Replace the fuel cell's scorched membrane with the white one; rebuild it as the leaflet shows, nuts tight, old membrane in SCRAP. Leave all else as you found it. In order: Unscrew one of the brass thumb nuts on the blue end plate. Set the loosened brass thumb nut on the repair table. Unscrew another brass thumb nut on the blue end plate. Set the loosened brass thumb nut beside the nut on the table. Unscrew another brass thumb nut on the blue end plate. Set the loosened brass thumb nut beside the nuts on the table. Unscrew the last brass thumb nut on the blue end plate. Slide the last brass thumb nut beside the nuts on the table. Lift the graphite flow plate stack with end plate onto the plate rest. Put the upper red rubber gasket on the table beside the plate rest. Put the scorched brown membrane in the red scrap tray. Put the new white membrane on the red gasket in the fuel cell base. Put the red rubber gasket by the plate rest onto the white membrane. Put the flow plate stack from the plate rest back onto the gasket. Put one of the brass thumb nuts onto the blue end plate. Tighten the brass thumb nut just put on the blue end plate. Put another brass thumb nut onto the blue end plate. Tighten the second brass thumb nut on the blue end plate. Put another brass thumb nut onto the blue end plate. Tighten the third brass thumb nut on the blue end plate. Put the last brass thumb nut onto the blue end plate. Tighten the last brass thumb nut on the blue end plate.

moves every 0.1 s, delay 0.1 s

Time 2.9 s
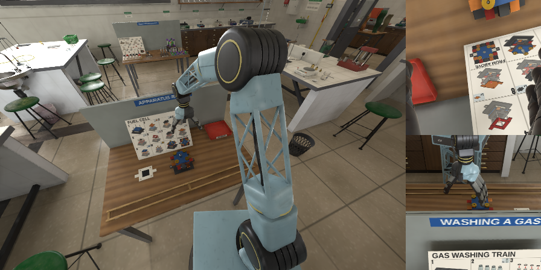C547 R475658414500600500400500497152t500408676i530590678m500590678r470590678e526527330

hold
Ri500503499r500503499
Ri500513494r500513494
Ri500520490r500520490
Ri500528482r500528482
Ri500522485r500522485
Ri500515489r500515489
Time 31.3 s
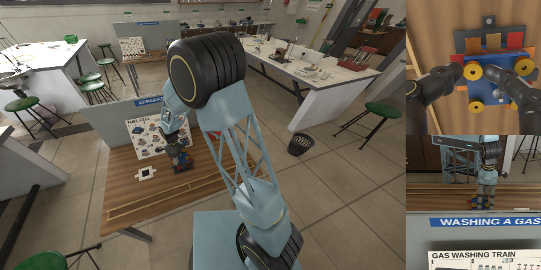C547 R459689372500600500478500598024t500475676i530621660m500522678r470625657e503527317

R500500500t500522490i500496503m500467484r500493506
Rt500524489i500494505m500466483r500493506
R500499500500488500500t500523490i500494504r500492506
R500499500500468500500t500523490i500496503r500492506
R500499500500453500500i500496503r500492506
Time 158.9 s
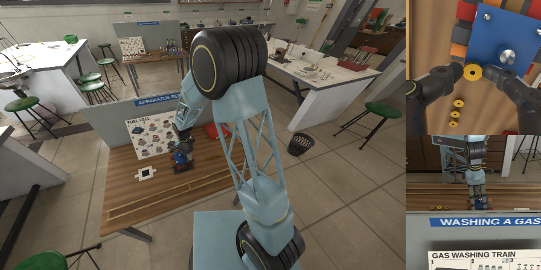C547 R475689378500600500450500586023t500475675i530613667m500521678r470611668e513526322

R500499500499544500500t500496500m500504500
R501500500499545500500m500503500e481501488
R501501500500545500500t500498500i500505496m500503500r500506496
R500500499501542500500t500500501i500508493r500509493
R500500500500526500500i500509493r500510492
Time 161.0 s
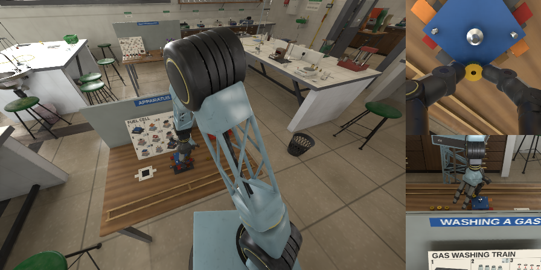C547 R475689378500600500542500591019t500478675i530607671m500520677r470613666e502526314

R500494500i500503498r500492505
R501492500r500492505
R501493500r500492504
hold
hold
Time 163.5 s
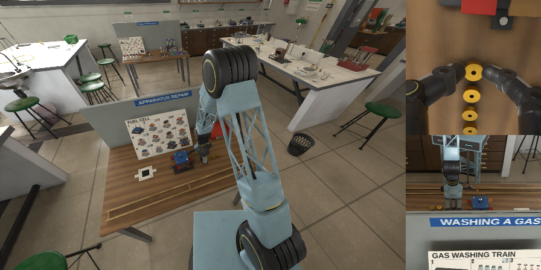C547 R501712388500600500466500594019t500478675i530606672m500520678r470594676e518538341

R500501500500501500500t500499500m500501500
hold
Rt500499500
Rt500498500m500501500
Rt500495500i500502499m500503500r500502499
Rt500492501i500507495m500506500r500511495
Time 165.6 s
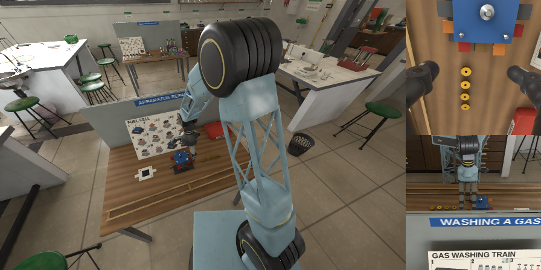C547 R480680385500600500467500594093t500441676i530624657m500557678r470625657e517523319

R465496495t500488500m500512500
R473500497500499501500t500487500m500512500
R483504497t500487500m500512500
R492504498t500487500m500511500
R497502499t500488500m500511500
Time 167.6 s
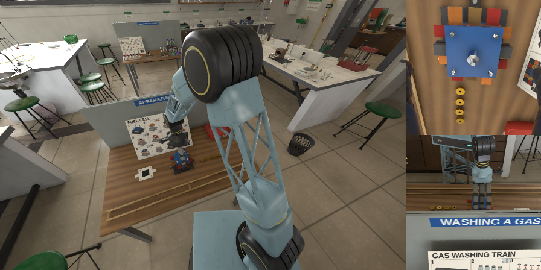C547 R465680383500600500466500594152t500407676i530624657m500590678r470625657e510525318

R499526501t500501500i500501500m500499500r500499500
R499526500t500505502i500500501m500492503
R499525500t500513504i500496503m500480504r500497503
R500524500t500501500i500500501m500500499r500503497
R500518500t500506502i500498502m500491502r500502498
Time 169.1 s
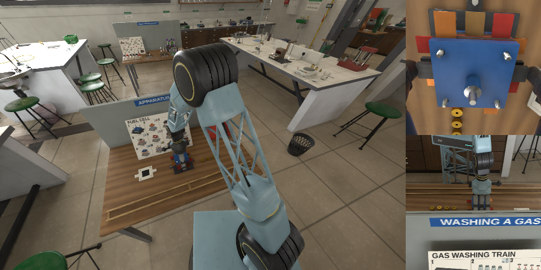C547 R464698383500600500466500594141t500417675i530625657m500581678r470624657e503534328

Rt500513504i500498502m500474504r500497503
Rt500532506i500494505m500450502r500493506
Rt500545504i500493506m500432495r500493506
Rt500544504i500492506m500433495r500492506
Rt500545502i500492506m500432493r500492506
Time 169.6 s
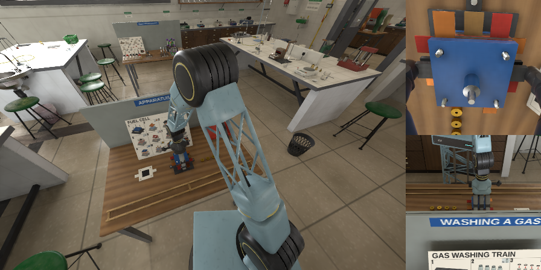C547 R464698383500600500466500594137t500417677i530619662m500577679r470618662e503534328

Ri500492506r500492506
Ri500492505m500431493r500492505
Ri500492505r500492505
R501498500t500544503i500492505m500432494r500492505
R501496500t500542503i500492505m500435495r500492505
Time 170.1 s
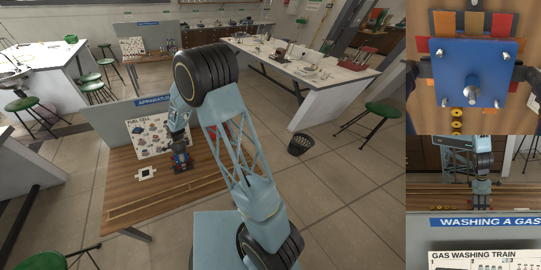C547 R464698383500600500466500594136t500418676i530607670m500578678r470607670e503534327

R500492500t500540504i500492504m500437496r500492504
R500487500t500539503i500495502m500439496
R500483500t500538504i500497501m500440497
R500479500t500543503i500496502m500433494r500496501
R500478500t500544503m500432493
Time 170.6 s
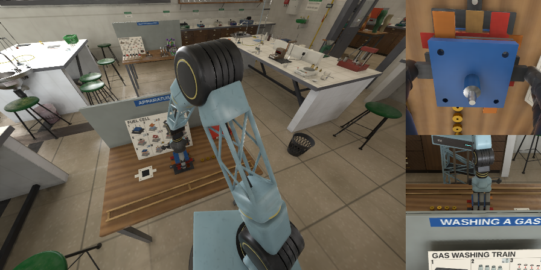C547 R464693383500600500466500594137t500417676i530598675m500577679r470597675e504532325

R500479498t500545503
R496479493
R492478486
R485482473
R478489463
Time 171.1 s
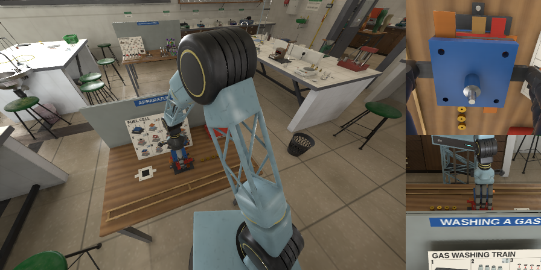C547 R462682379500600500466499594136t500418677i530595676m500578678r470594676e508526318

R475496457
R475501456
R476505457
R476506457
R476508457
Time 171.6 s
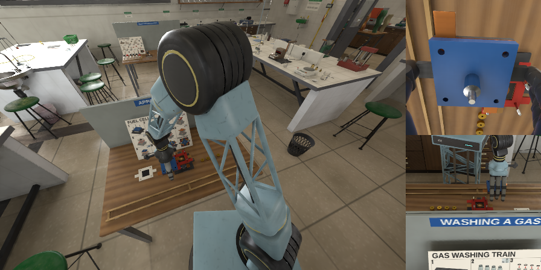C547 R449683356500600501466499594136t500418677i530595677m500577678r470594676e502523307

R476510458
R477513459499500500500
R477515459
R478517460e475509485
R479519462
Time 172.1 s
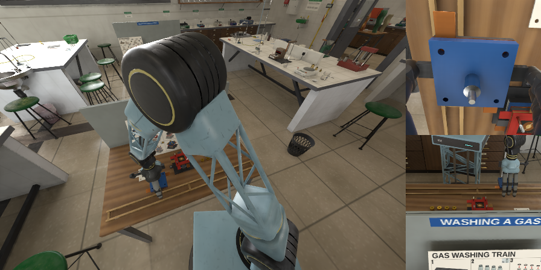C547 R436691334500600500466500594136t500418677i530595677m500577678r470594676e492525300

R482521468
R487521477
R492518486
R496513493
R500505498
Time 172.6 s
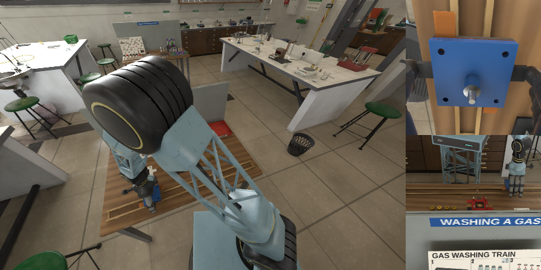C547 R429702321500600500466500594136t500418677i530595677m500577678r470594676e480532295

hold
hold
R500498500
R500500500
R500508498
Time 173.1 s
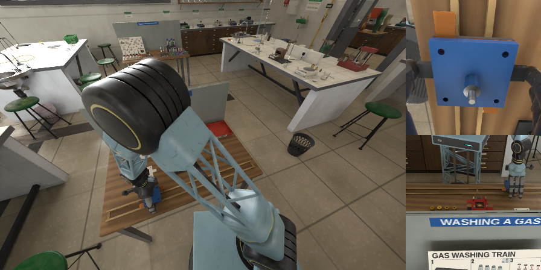C547 R429704321500600500466500594136t500418677i530595677m500577678r470594676e479533295

R501515497
R501515498
R500508499
R501503500
R500501500
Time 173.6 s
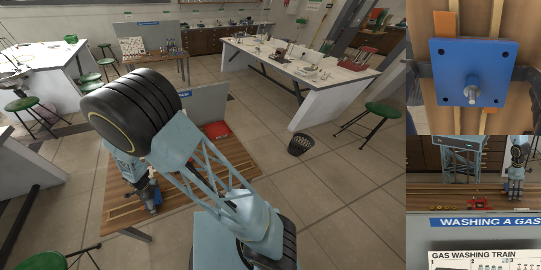C547 R429710320500600500466500594136t500418677i530595677m500577678r470594676e474537297

R500500500
R500501500t500533504m500447499
R500501500500501500500t500511503m500482503
Rt500499500m500501500
hold
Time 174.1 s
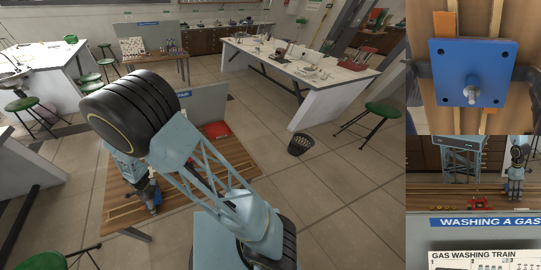C547 R428711320500600500466500594138t500416676i530595677m500578678r470594676e473537297

Rm500501500
Rt500500501
Rt500498501i500504498m500503501r500504498
Rt500494500i500512493m500507500r500512494
R501499500i500517491m500507500r500516491
R501492500t500497500i500519488r500521488
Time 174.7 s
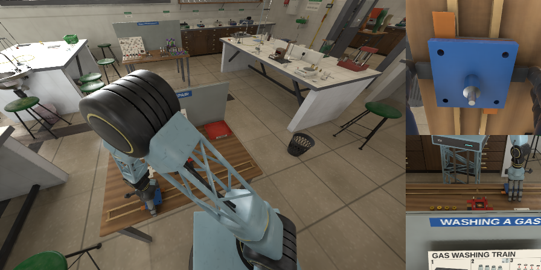C547 R429711320500600500467500594145t500414677i530596676m500582678r470596675e473537297

R500485500i500517488m500501500r500515491
R500477500t500501500i500512491r500511492
R501473499i500509493r500507494
R500472500r500506495
R500475500i500502498
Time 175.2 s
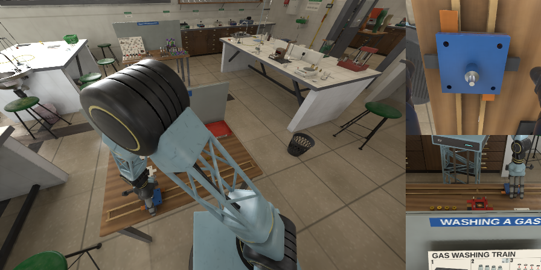C547 R429702320500600500467500594152t500410676i530623659m500588678r470620661e479532294

R500481500r500502498
R500488500
R501494500i500503497
R500498500
hold
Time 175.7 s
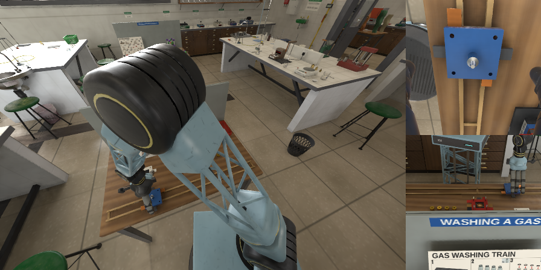C547 R429694320500600500467500594152t500410676i530622660m500588678r470624657e485527292

hold
Ri500502498r500499501
Rt500499500i500494505m500501500r500491508
Rt500498500i500482512m500502500r500479515
Rt500497500i500474516m500502500r500470519
Ri500478512m500502500r500474515
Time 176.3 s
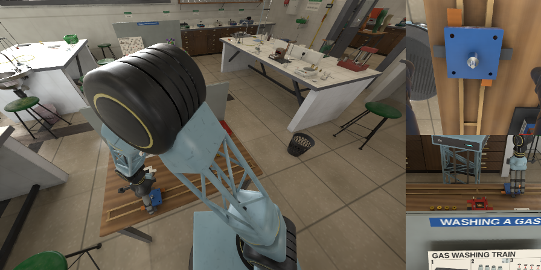C547 R429694320500600500467500594152t500409676i530610669m500589678r470612667e485527292

Rt500499500i500488505r500484508
Ri500498499
hold
hold
R504496508t500504500i500498498m500496500r500496500
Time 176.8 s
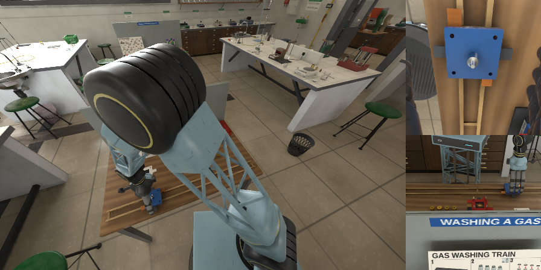C547 R429694320500600500467500594152t500407676i530590679m500591678r470591678e485527292

R509492517t500507500i500493500m500493500r500493500
R513489526t500510500i500490500m500490500r500490500
R516489531t500510499i500490500m500490500r500490500
R518490533t500509500i500490500m500489500r500489500
R518490534501500500500t500508500i500489500m500489500r500489500
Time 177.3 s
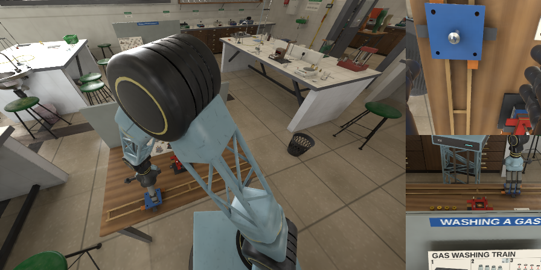C547 R434689332500600500467500594136t500419676i530579678m500579678r470579679e490525296

R518491534t500507500i500489500m500489500r500489500
R518492534t500506500i500489500m500489500r500489500
R518493534t500506499i500489500m500489500r500489500
R518493534t500507499i500489500m500489500r500489500
R518493534t500508499i500489500m500489500r500489500
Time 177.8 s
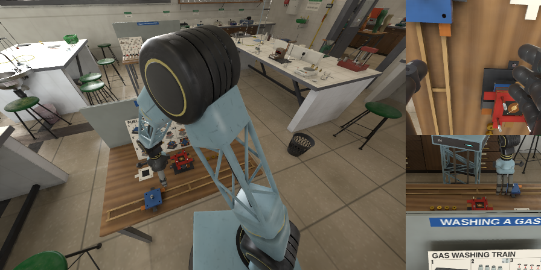C547 R444685350500600500466499594110t500428676i530562678m500562678r470562678e497524303

R518493535t500509500i500489500m500488500r500489500
R518494535t500510500i500489500m500489500r500489500
R518496534t500510500i500495500m500495500r500496500
R518497534501500500500t500511500i500496500m500496500r500496500
R517498534t500510500i500498500
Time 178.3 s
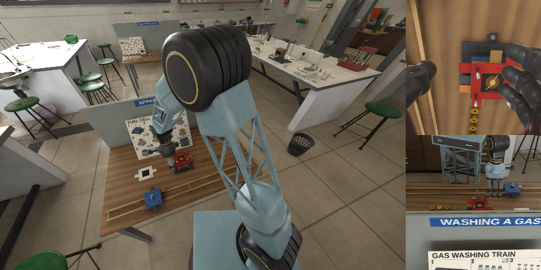C547 R454682368500600500466500594084t500440676i530549678m500548678r470549678e503524311

R515500531t500499500i500499500m500499500r500499500
R513503525t500502500i500496500m500497500r500496500
R509506517i500499500m500499500r500499500
R506507509t500504500
R502505504t500505500m500501500
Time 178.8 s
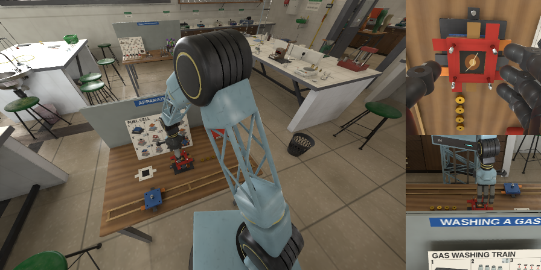C547 R460683381500600501466499594077t500446676i530546678m500546678r470546679e506527318

Rt500505500
Ri500498500m500499500r500498500
Rt500508499i500496499m500496499r500496499
R500502500t500501500i500501500m500501500r500501500
R500513500499499500500i500502500m500501500r500502500
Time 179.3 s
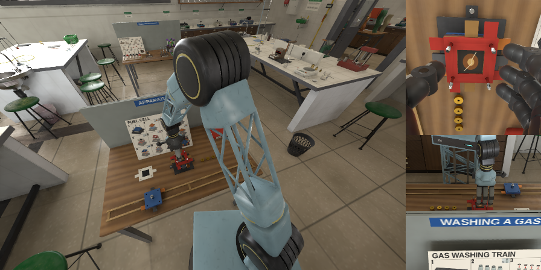C547 R460684382500600501466499594068t500453676i530544678m500544678r470544678e505528319

R501524500
R501527500499500500500i500501500m500501500
R500521499
R500513500
R500507500
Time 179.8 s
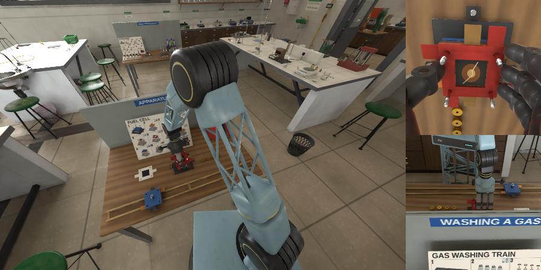C547 R460694382500600500466500594071t500452676i530546678m500546678r470546678e502533325

R500504500
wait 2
Rt500502500i500498500m500498500r500498500
Rt500505500i500495500m500495500r500495500
Rt500509500i500491500m500491500r500491500
Rt500501500i500499500m500499500r500499500
R501501499t500506499i500497499m500497499r500496499
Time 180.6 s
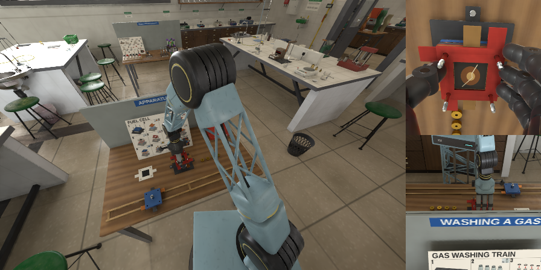C547 R460696382500600500466500594066t500454676i530543678m500543678r470544678e501534326

Rt500511498i500495499m500495499r500494499
Rt500514497i500493499m500493499r500492499
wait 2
R500500500
hold
R500499500
hold
R500497500
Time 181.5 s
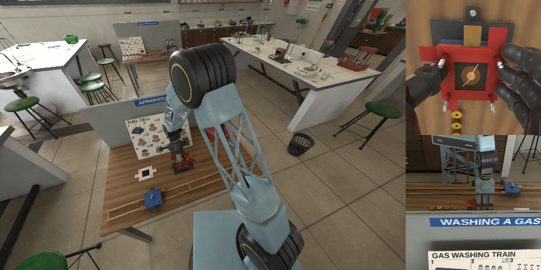C547 R460696382500600500466500594063t500456676i530543678m500543678r470543678e501534326

R500496500
R501493500
R501490500
R500486500
R500484500
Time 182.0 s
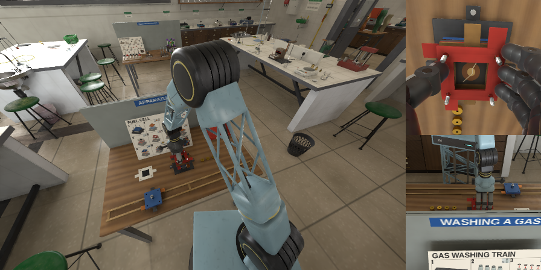C547 R461693382500600500466500594063t500456676i530543678m500543678r470543678e502532325

R500482500
R500481498
R501482488
R503487476
R504491462
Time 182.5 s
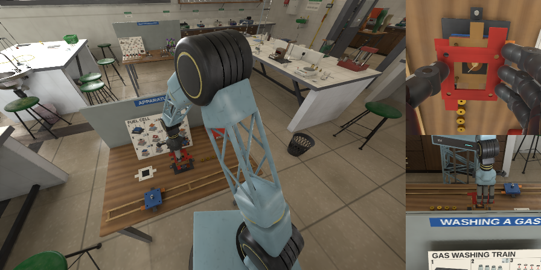C547 R461683378500600500466500594063t500456676i530543678m500543678r470543678e506527319

R504495453
R505499448
R505504448
R505510450500500500500
R504517453
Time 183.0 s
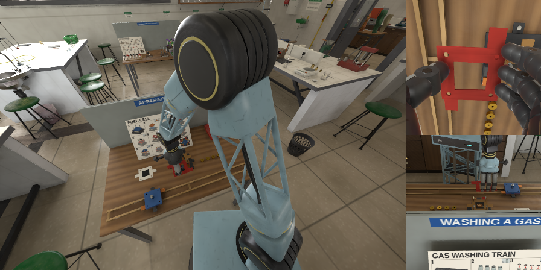C547 R463683353499600501466499594063t500456676i530543678m500543678r470543678e509519305

R504526458
R504534464
R502537475
R501534486500500500500
R501526494
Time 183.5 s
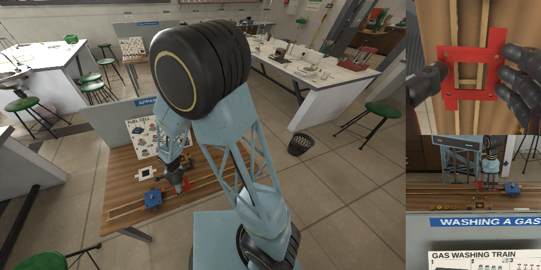C547 R465699335500600501466499594063t500456676i530543678m500543678r470543678e501522303

R501519498
R501514499
R500511500
R500507500
R500505500
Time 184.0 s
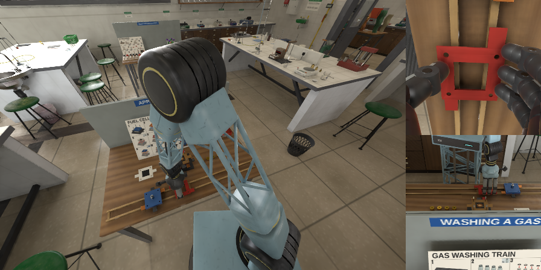C547 R465708334500600501466499594063t500456676i530543678m500543678r470543678e493528309

hold
R500501500t500513498
Rt500508498i500496499m500496499r500496499
R501501500501501500500t500499500i500501500m500501500r500501500
Rt500494500i500505500m500505500r500505500
R500501500t500493500i500506500m500506500r500506500
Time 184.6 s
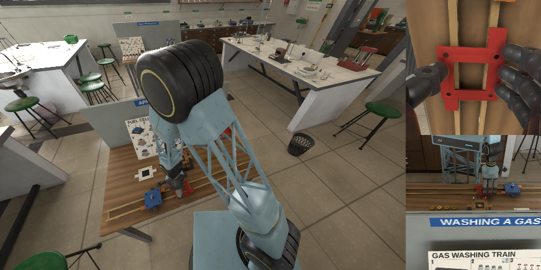C547 R465709334500600501467499594064t500456675i530543678m500543678r470543678e492529309

Rt500492500i500506500
Rt500492501i500503500
Rt500493501
R501499500t500494501
R501495500
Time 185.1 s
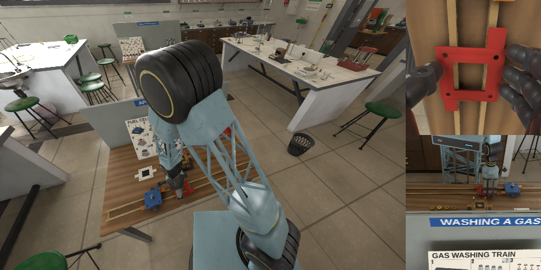C547 R465709334500600501467499594076t500449676i530548678m500548678r470548678e492529309

R500488500t500499500i500498500m500498500r500498500
R500479501t500503499i500499500m500499500r500499500
R500471504t500509499i500496500m500496500r500496500
R499463512t500502500i500499500m500499500r500499500
R498459522t500501500
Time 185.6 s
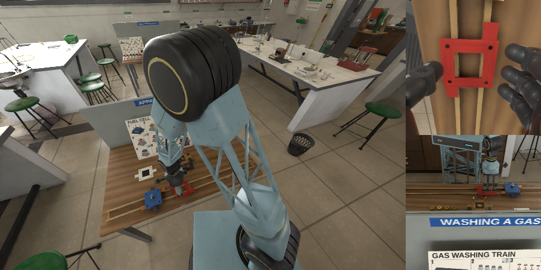C547 R465698335500600502467498594072t500451676i530547678m500546678r470546678e498524304

R497463533t500500501
R497471541t500501500
R496480547t500501500
R495487550
R495494552500499500500
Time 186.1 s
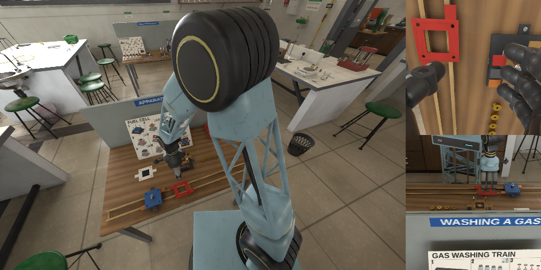C547 R463683355500600501467499594072t500451676i530546678m500546678r470546678e509519303

R495499551
R496503545
R497505537
R498507526
R499507517
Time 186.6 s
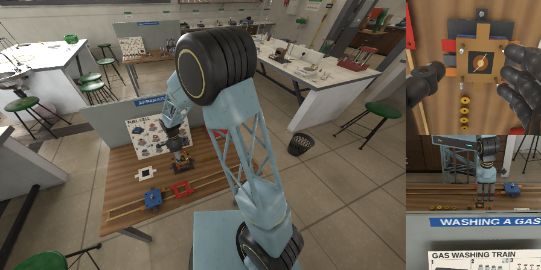C547 R461683379500600501466499594072t500451676i530546678m500546678r470546678e507525317

R499504508
hold
hold
hold
R500514500499500500500e492508506
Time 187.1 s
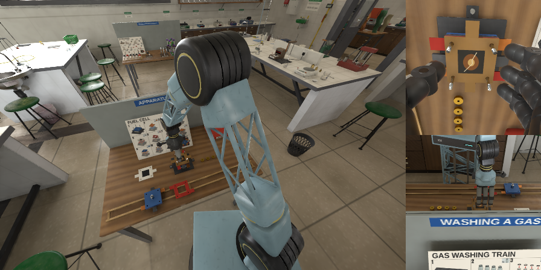C547 R460685382500600501466499594072t500451676i530546678m500546678r470546678e506528320

R500527500
R500529501499500499500
R501520501
R501512500
R500508499
